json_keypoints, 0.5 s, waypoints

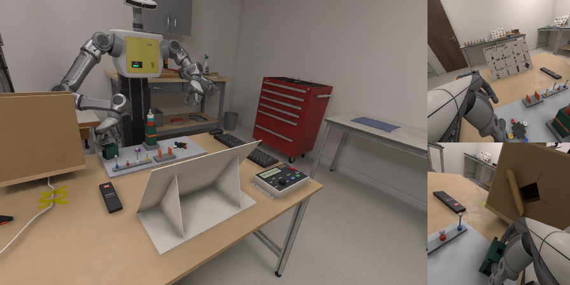R 578 -347 62, 21 5 -98, 24 -97 0, 25, tips 15 21 123, 17 77 123, 7 47 76, -11 43 68. L 596 80 244, 0 -41 -91, -100 0 0, 22, tips 15 -24 122, 17 -78 123, 7 -47 80, -11 -44 71. Base. Camera 1585 -525 557, -70 58 -42, 60 80 10
{"right": {"points": [552.8, -353.6, 178.6, 573.1, -325.5, 61.5, 583.8, -368.9, 61.5], "thumb": [14.8, 21.2, 122.6], "index": [17.3, 76.9, 122.8], "middle": [6.7, 47.2, 76.3], "ring": [-10.8, 43.4, 68.0]}, "left": {"points": [596.4, 128.6, 353.5, 574.8, 79.6, 244.1, 617.0, 79.6, 243.9], "thumb": [15.3, -23.8, 122.0], "index": [16.9, -77.8, 123.2], "middle": [6.9, -46.7, 79.8], "ring": [-10.7, -43.6, 71.2]}, "base": [0.0, 0.0, 0.000]}

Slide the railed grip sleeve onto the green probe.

{"right": {"points": [556.1, -345.9, 221.0, 574.9, -321.8, 104.0, 586.1, -349.6, 103.9], "thumb": [15.8, 35.5, 118.9], "index": [19.2, 62.4, 119.0], "middle": [6.7, 47.2, 70.5], "ring": [-10.8, 44.6, 62.0]}, "left": {"points": [596.3, 128.4, 353.6, 574.8, 79.5, 244.2, 616.9, 79.5, 244.0], "thumb": [15.7, -24.1, 122.1], "index": [16.5, -77.8, 123.2], "middle": [6.9, -46.7, 79.9], "ring": [-10.7, -43.6, 71.3]}, "base": [0.0, 0.1, 0.000]}
